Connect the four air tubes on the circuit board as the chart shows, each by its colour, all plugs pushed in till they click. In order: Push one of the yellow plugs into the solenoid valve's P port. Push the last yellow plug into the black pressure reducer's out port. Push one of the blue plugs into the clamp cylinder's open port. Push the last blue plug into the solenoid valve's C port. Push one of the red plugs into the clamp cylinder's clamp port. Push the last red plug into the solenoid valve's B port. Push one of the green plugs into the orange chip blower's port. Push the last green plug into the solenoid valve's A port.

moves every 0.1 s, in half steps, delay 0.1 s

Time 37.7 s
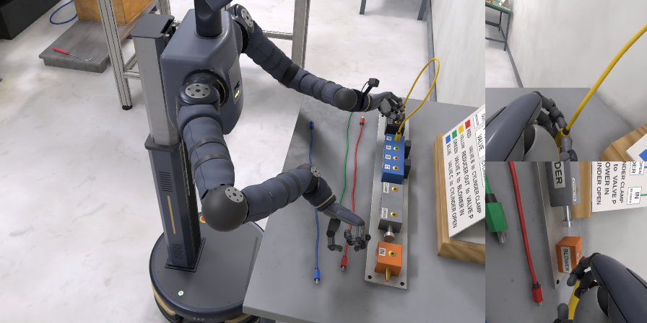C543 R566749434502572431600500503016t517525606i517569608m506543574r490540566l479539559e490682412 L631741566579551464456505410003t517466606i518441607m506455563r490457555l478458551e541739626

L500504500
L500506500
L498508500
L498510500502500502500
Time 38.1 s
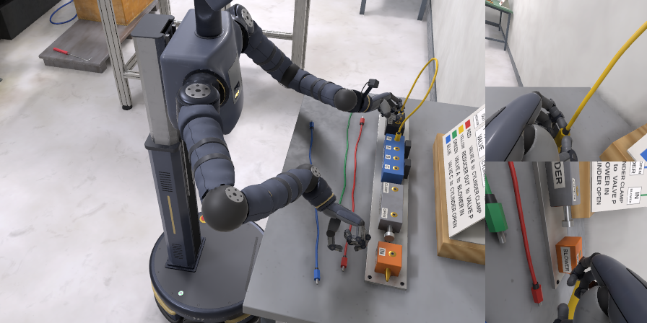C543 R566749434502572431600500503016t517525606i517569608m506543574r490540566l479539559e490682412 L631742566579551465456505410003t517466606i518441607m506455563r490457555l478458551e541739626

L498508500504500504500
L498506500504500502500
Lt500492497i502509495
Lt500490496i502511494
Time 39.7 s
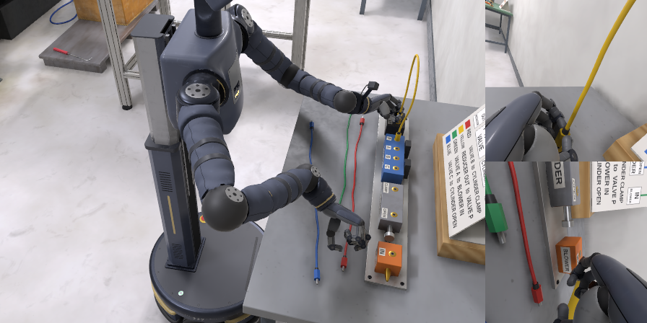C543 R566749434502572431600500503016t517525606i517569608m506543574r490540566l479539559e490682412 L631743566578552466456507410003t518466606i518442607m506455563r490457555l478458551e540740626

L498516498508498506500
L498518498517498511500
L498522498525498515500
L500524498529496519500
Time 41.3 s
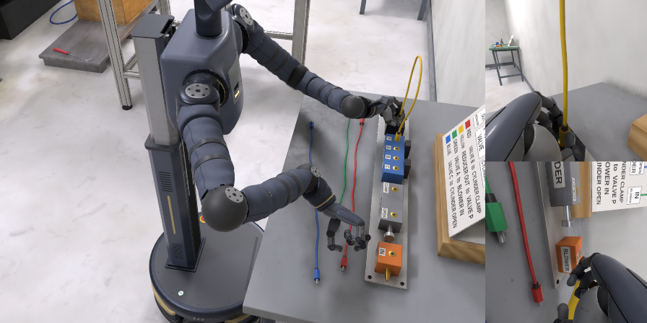C543 R566749434502572431600500503016t517525606i517569608m506543574r490540566l479539559e490682412 L630747567567573489456528414001t524464605i519441607m506455563r490457555l478458551e547736619

hold
hold
L488490503t498492496i501508496
L474480505502500500500t500499500i500501500
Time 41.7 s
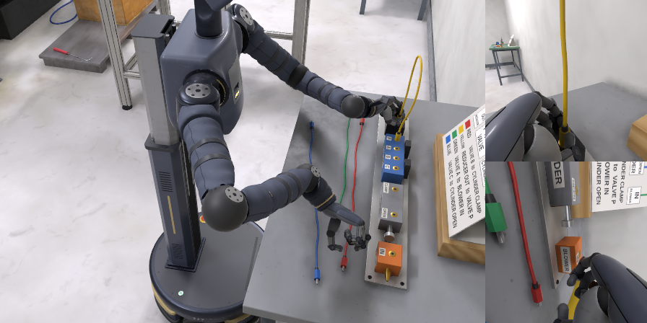C543 R566749434502572431600500503016t517525606i517569608m506543574r490540566l479539559e490681412 L630746567567573490456528414002t523465606i519441607m506455563r490457555l478458551e547736619

L456470508508504506500t500501500i500499500
L438462511513506511500t499502498i500498499e501492524
Re502494500 L444472509519510515500t499506500i499494500m500500502r500501501l500501501e507486522
L466484508525512521500t497508501i499492500m500501506r500503503
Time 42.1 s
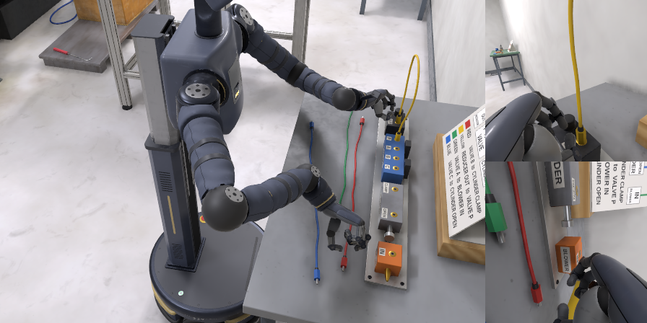C543 R565749434502572431600500503016t517525606i517569608m506543574r490540566l479539559e490681412 L619740569562578494451532419006t523467605i519438607m506455563r490457556l478459551e547735623

L478492507527514523500t496507501m500502507r500501505l501502505
L478494507525514523500t496504500i499496500m500501507r500503505l501501504
L474492507525512523500t497502500m500500506r500501506
L472492507525512521500l500500502e498508490
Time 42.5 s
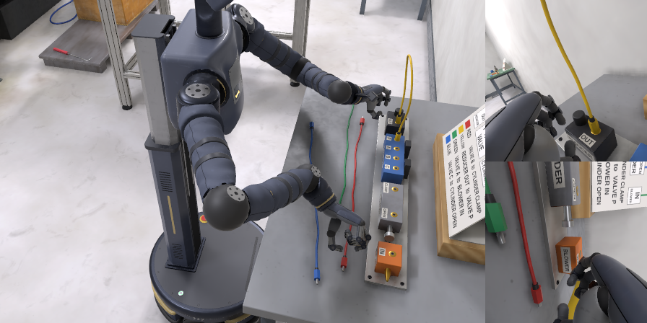C543 R566749434502572431600500503016t517525606i517569608m506543574r490540566l479539559e490681412 L614739571549587503439537430014t519474606i518432607m506457571r490460561l479460555e549732625

L474494507525514521500r500499503e470542469
L474496507525514523500t499500500m500500501r500500502l500500502e456556454
L474498507527512521500r500500502e456550452
L474500509527512521500l500500502e460542454
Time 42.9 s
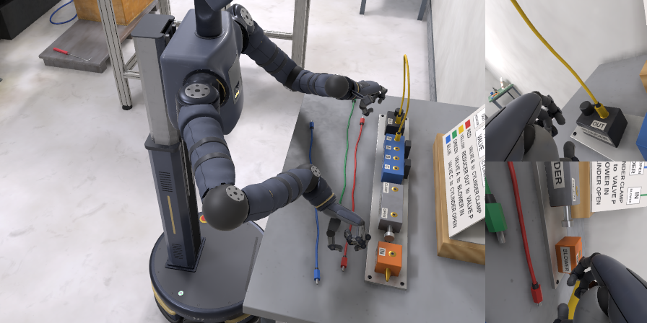C543 R566749434502572431600500503016t517525606i517569608m506543574r490540566l479539559e490681412 L608738573536592516426538444015t518474606i517431607m506457574r490460565l478460557e545738619

L474504509527514521500e464534460
L474504509525514521500e468528464
L474506509525512521500l501500501e470524465
L476506509527512521500e472520467
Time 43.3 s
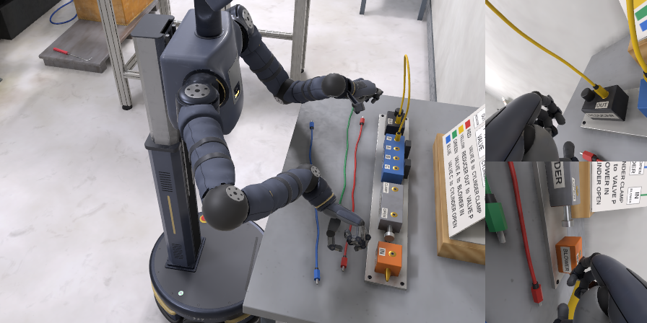C543 R566749434502572431600500503016t517525606i517569608m506543574r490540566l479539559e490681412 L602739576524592531416535459015t517474606i517431607m506457574r490460566l478460559e537746610

L476506509527514521500e475516473
L476508509527514523500e477514477
L476510509525512523500e477512479
L476512509525512521500e477512483
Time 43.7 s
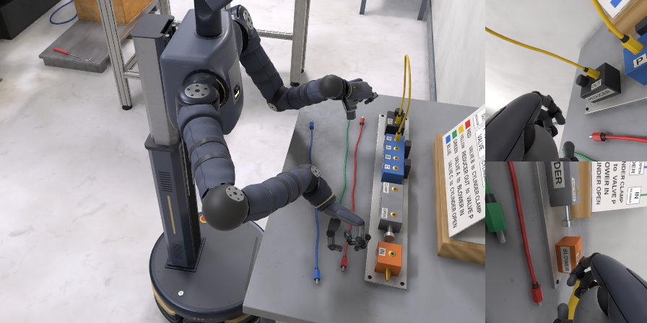C543 R566749434502572431600500503016t517525606i517569608m506543574r490540566l479539559e490681412 L596740579513587547407527475015t517474606i517431607m506457574r490460566l479460559e531750604

L478514507525514521500e479510487
L480516507527514521500e482510491
L480516507527514521500e482508493
L480518507525512521500e484508497
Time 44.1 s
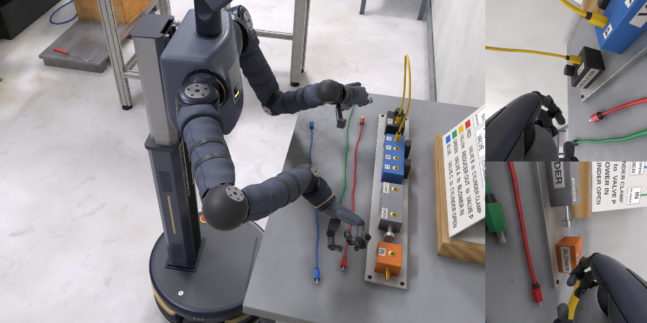C543 R566749434502572431600500503016t517525606i517569608m506543574r490540566l479539559e490681412 L591743581505576564401514490015t517474606i517431607m506457574r490460566l479460559e525753601

L482520507523512521500e486506501
L484522507523512519500e486506503
L486520507517508513500e486504507
L488518505508504508500
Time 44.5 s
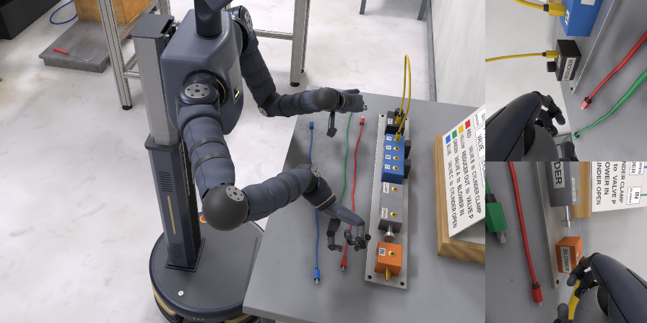C543 R566749434502572431600500503016t517525606i517569608m506543574r490540566l479539559e490681412 L587747583501566576400502499015t517474606i517431607m506457574r490460566l479460559e522754602

L494512502504502504500
L498506500
hold
hold
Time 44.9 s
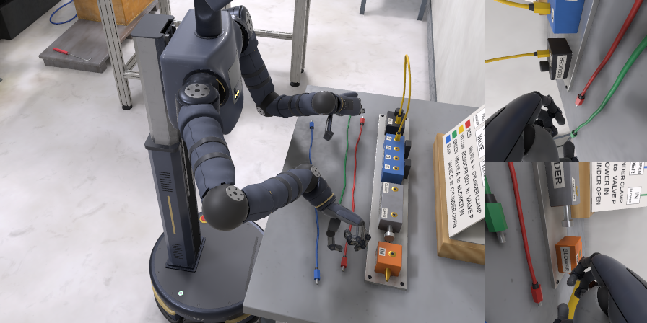C543 R566749434502572431600500503016t517525606i517569608m506543574r490540566l479539559e490681412 L587749583500564577400500500015t517474606i517431607m506457574r490460566l479460559e521754603

B499500500
B491500496
B476500490
B461501484
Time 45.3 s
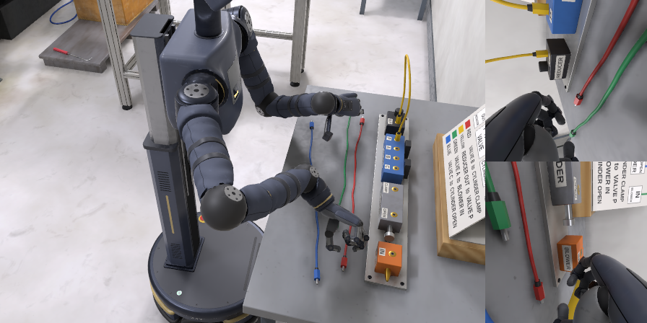C543 R563750433501572431600500502016t517525606i517569608m506543574r490540566l479539559e488681412 L585749583500564577400500501015t517474606i517431607m506457574r490460566l479460559e520754603

B452501480
B448501479
B452501481
B463501485
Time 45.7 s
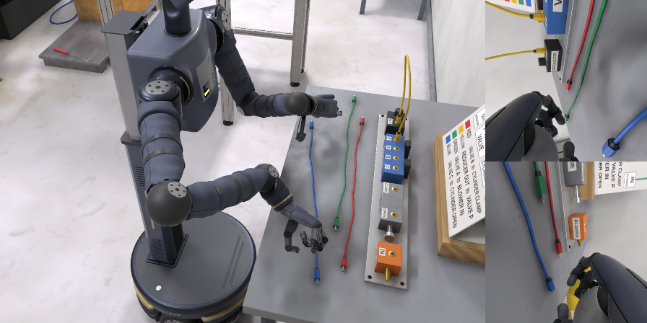C543 R531749432497572431600499496016t517525606i517569608m506543574r490540566l479539559e454681416 L563748580506564576400500508015t517474606i517431607m506457574r490460566l479460559e500754604

B478500492
hold
hold
hold
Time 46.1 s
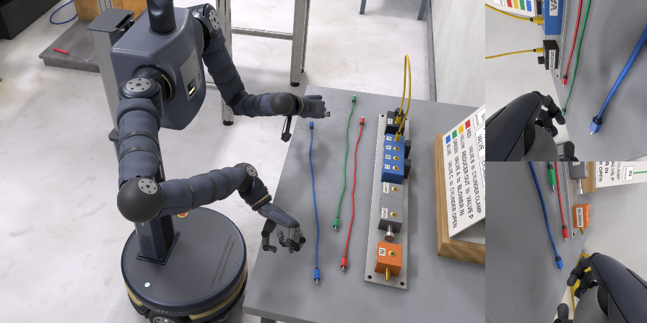C543 R524749432496572431600499494016t517525606i517569608m506543574r490540566l479539559e447681417 L558748580507564576400500509015t517474606i517431607m506457574r490460566l479460559e495754605

hold
hold
hold
hold
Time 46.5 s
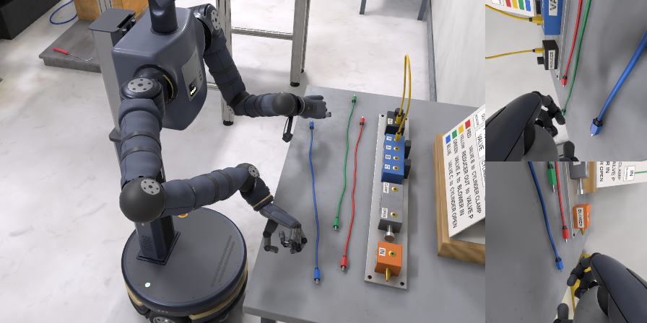C543 R524749432496572431600500494016t517525606i517569608m506543574r490540566l479539559e447681417 L558749580507564576400500509015t517474606i517431607m506457574r490460566l479460559e495754605

hold
hold
hold
R510498498
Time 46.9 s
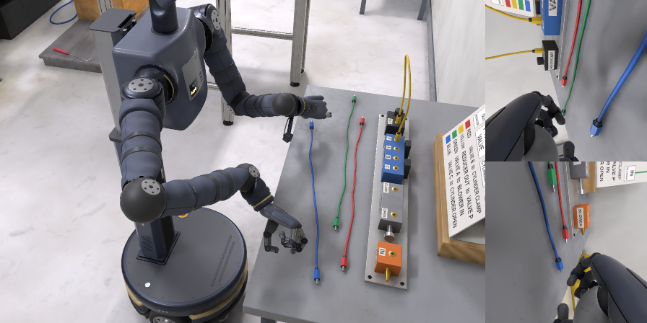C543 R524749432496572431600500494016t517525606i517569608m506543574r490540566l479539559e447681417 L558749579507564576400500509015t517474606i517431607m506457574r490460566l479460559e495754604

R524500491502500500500
R547500482504502500500 L500500498
R565498477506504500500 L498498498
R573498474508506500500 L498498498
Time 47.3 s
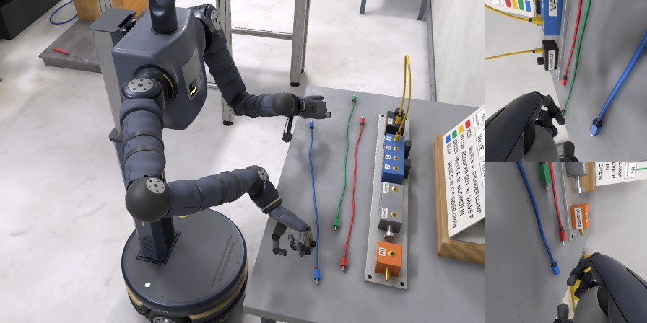C543 R534749429495574433600500492016t517525606i517569608m506543574r490540566l479539559e452681418 L558749579507564576400500509015t517474606i517431607m506457574r490460566l479460559e495754604

R571498475508504500500e543490510 L498498498
R553498479
R531498488502502498500
R512498495
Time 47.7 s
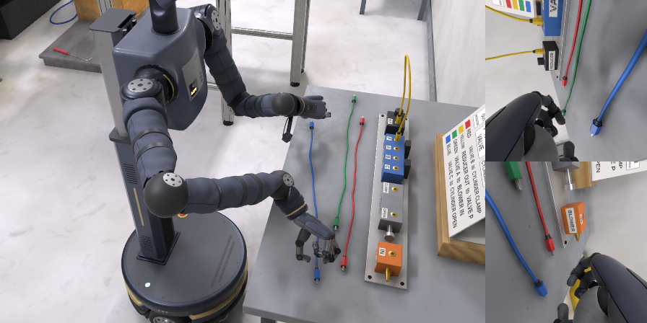C543 R545749424493577436599500490016t517525606i517569608m506543574r490540566l479539559e460680420 L558748579507564576400500509015t517474606i517431607m506457574r490460566l479460559e495754604

hold
hold
R500500500
R500502500 L500502500
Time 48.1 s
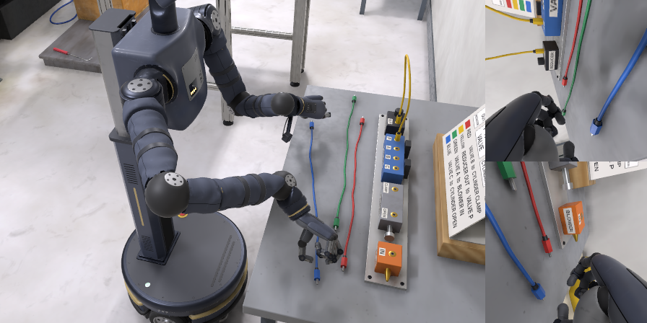C543 R546749424494577436599500490016t517525606i517569608m506543574r490540566l479539559e460680420 L558748579507564576400500509015t517474606i517431607m506457574r490460566l479460559e495754604

R500512500 L500510498
R500524500498498500500 L500524498
R500542500494496502500 L500542500500498500500
R500554502494496502500 L500554502
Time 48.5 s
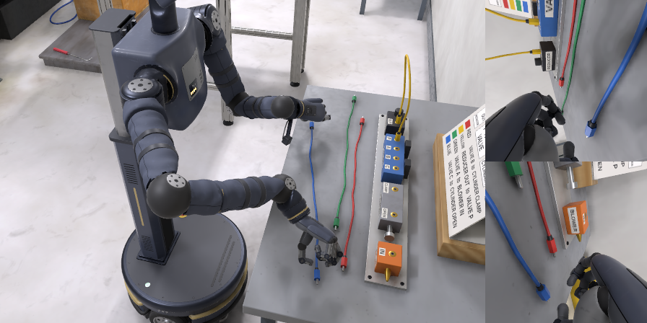C543 R546754424494575435600500491016t517525606i517569608m506543574r490540566l479539559e461682421 L558753579507564576400500508015t517474606i517431607m506457574r490460566l479460559e493755605

R500550502496498500500 L500550502
R500536500 L500538500
R498522500 L500522500
R498512500 L500510500
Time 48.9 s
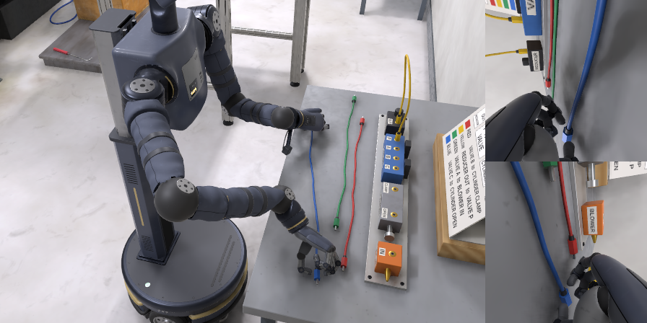C543 R546762424494574433600500492016t517525606i517569608m506543574r490540566l479539559e464686422 L558762579506564577400500508015t517474606i517431607m506457574r490460566l479460559e489756606

hold
L500502500
Ri500499500
hold
Rt501504500i501496500 Lt501496501i501504501
Rt501505500i501495500
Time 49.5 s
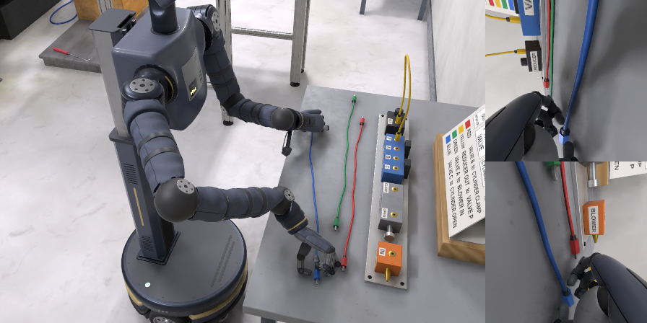C543 R546762424495574433600500492016t517525606i517569608m506543574r490540566l479539559e464686422 L558762579506564576400500508015t517474606i517432607m506457574r490460566l479460559e489756606

Li501505500
Ri500495500 Lt500497500i500505500
Ri500495500 Li500505500
Rt500501500 Li500505500
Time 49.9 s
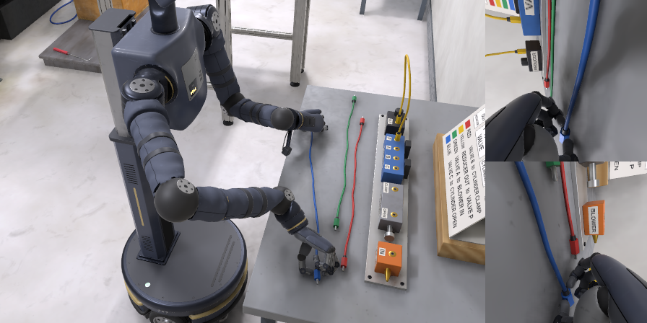C543 R546762424495574433600500492009t517530606i518564607m506543574r490540566l479539559e464686422 L558762579506564576400500508008t517470607i518437608m506457574r490460566l479460559e489756606

Rt500502500i500495500 Lt501498500i501505500
Rt500503500 Li500501500
Rt500504500i500496500 Lt501495497i501506496m500500499r500500499l500500499
Rt501502499i501497499 Lt501488493i502512492m500500497r500500497l500500497
Rt502509495i502491495m500500497r500501498l500501498 Lt503483490i504517489
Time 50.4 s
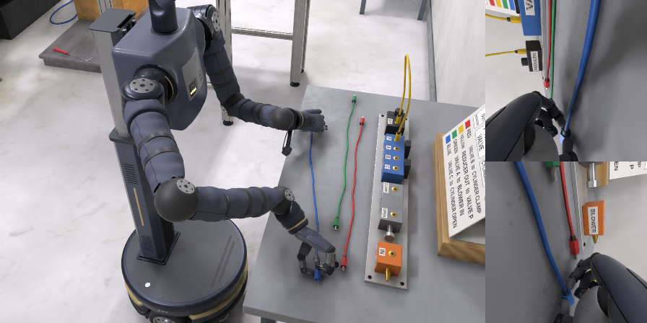C543 R546762424495574433600500492005t517532606i518561608m506543574r490540566l479539559e464686422 L558762579506564576400500508004t517468606i518440607m506457574r490460565l479460559e489756606

Rt502515492i503485491r500500497 Lt502486493i503515492m500500497r500500497
Rt502516492i503484491m500500497l501500497 Lt502487494i503513494m500500497r500500497l501499498
Rt502517492i503483491m500500497r500500497l501500498 Li503514493m500500497l501499498
Ri501484491m500500497r500500497l501500498 Lt501485492i502515491m500500497r500500497l501499498
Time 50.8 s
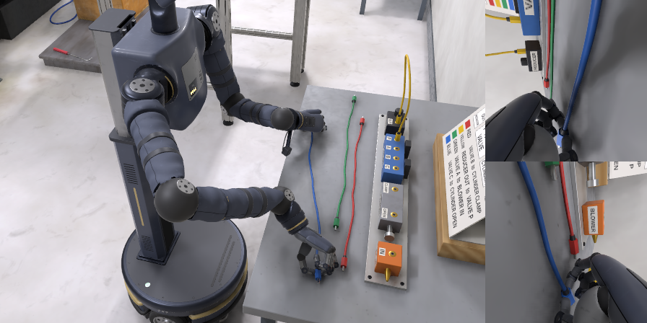C543 R546762424495574433600499492002t518534605i520559606m506543571r491540563l479539557e464686422 L558762579506564576400500508002t518466605i519442607m506457569r490460562l479460556e489756606

Rm500500497l500500498 Lt501484491i503516490m500500497r500500497l500500498
Rt502516491m500500497r500500497l500500498 Lm500500497l500500498
R498504500 L500500500t501485492m500500497r500499497l500500498
R498494500m500500497r499500497l500501498 L500488500
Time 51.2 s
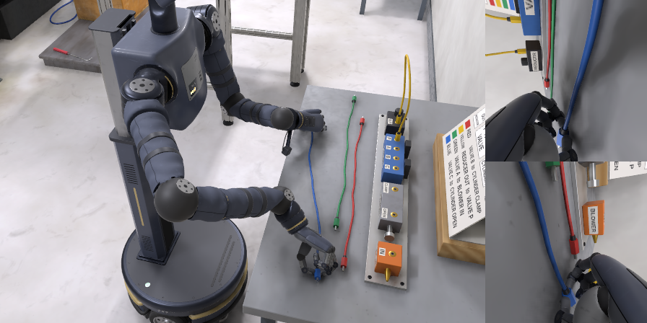C543 R546762424495574433600500492002t518535606i519559607m506543568r491540560l479539554e464686422 L558762579506564576400500508002t518466605i519441607m506456566r490460559l479459553e489756606

R498478498498500502500 L500474500t501486493i503515491m500499498l500499498
R500462498488500501500t501514493i502485492m500500497r500501498l500501498e504482500 L500462500504500500500t500491496i502511494m500499498r500499499
R500456500478500501500t501509495i501489494m500501498r500501498l500501498 L500456502510498500500t500495497i501508496r500499499
R500458500470500503500t500506497i501492497m500501498 L500458504514498499500m500499499e513494481
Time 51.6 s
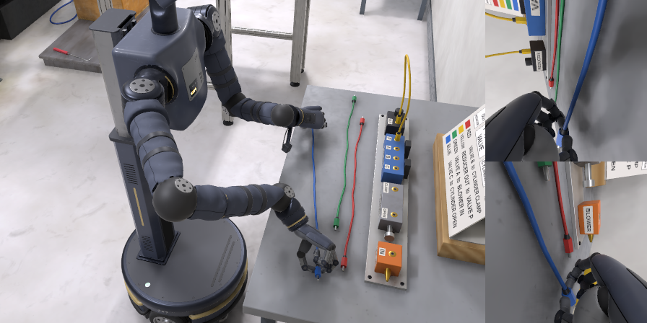C543 R546758424494572431600500492002t518535606i519559607m506543565r490540558l479540552e463684421 L558757579506563577400500508002t518466605i519441608m506456563r490459557l478459551e491756605

R500466498468500504500m500501499r500501499l500501499 L502464504516500499500r499498499e501498476
R500472498478500503500t500509496i501491496m500501499r500502499 L500470502512500499500e497500478
R500476496488500501500t500511494i501489494 L500476502e495500482
R500480496498500500500t500509495i501491495 L500482504498500500500e493502484
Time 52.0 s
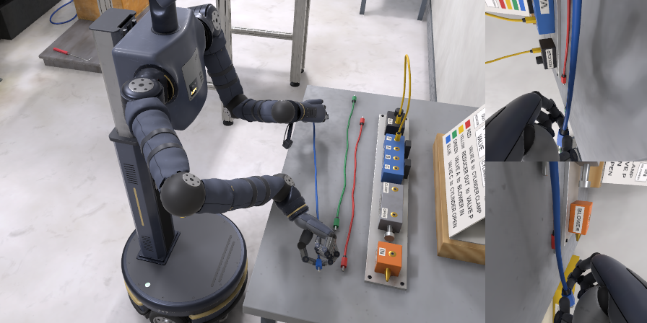C543 R546749423493556418600501492003t519534606i519559607m506545562r490542556l478542551e467682423 L558748579506555583400500508003t518466605i518441608m506455562r490457556l478458551e492755600

R500484498506500500500t500508496i502492496r499501500 L500486504492500500500t500493497i502510495e489502485
R500488498518502499500t500509496i502490495 L498488504482502501500t500491496i502511494
R500492496530502497500t500511495i502489494 L500490502472502501500t500489495i503513493
R498494496536502496500t500513494i502487493 L502492502466504502500t500487493i503514491
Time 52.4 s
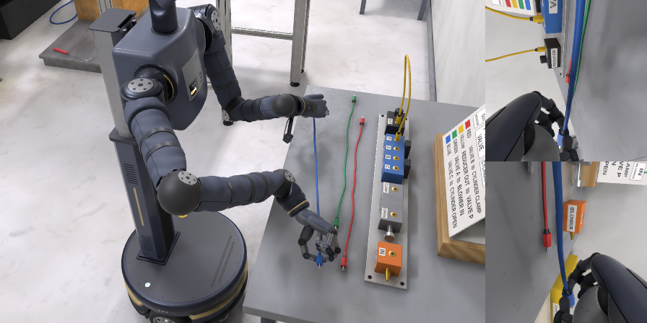C543 R546746423493563422600501492003t519534605i519559607m506545562r490543556l478542551e463680421 L558745580506563577400500508003t518466605i518441608m506455562r490457556l478458551e490755597

R498494496538502496500t500515492i503486491 L504494502464504502500t501485492i503516490
R500494498538502496500t501516491i504484490 L506496502462504502500e500500504
R502496498538504494500 L510496500462506502500t502485492
R504496500538504494500 L514496499464506504500i504516489e508498510
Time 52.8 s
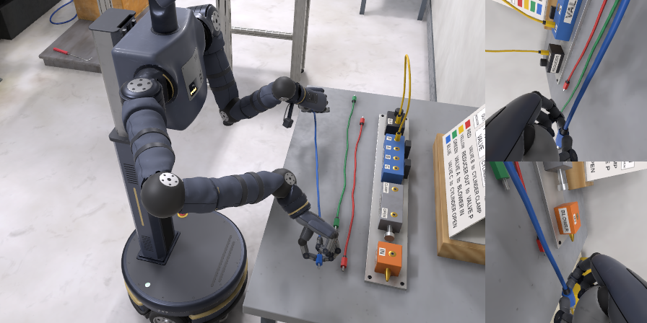C543 R546746423494579439600500491003t519534605i518559607m506545562r490543556l478542551e457679419 L559745579507580560401500511002t518466605i518442608m506455562r490457556l478458551e489756597

R502496500538504494500 L514496497464506504500e513498515
R502494502538506492500 L514494495464506502500e506500508
R504494504536506492500 L516494493462506502500e498502494
R504494506536506490500t500514492i503486491 L516494491462506500500t500487493i503515490e500500500
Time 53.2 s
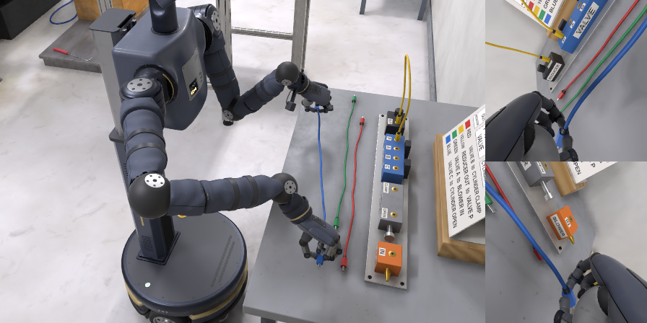C543 R546745425497594466599498486003t519534605i518559607m506545562r490543556l478542551e450678418 L562745577507594533401502516002t518466605i518442607m506455562r490457556l478458551e491755598

R504494508535506488500t499510495i502489494r500501499 L517494489464504500500t499491496i502511493e505500516
R504492508533508486500t499506497i502493496 L517494489464504498500t499495498i501508496e507500522
R504492510533510484500t499506498 L519494487464502498500e503500522
R505494512533510484500 L519494485464500498500e501502522
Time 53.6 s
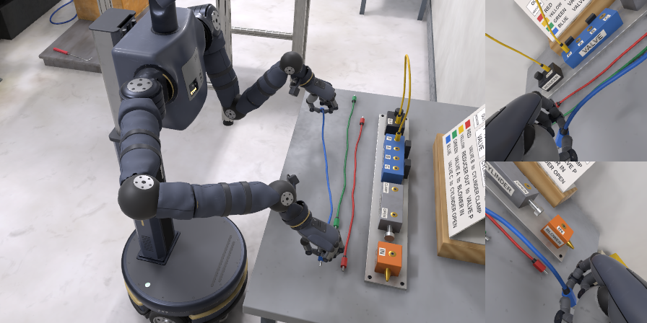C543 R548744427505599491598493480003t518534605i519559607m506545562r490544555l478542551e445678417 L566743573508600506402507518003t518466606i518442608m506455562r490457556l478458551e492755601

R507494512533510484500i501492496 L519494483464500498500i502508495e499502522
R505494512531510484500 L519496481466498498500e497502520
R505494514531510484500 L519496481466498500500e497502518
R507494518533512484500 L519494481464496500500e497502518
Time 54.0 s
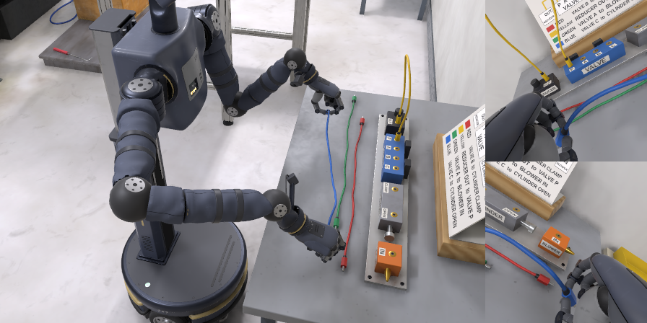C543 R550743431517598514595488470003t517534606i519559608m506545562r490544555l478542550e441680416 L571742568509598480402512515003t518466606i519442608m506455562r490457556l478458551e492755606

R509496518533512484500 L519494479464494500500e495502516
R511496519531510486500 L523496475464494500500e495502512
R513496519531510486500 L527496473464494502500e498500510
R521496519533510486500 L531496468464492502500e502500506
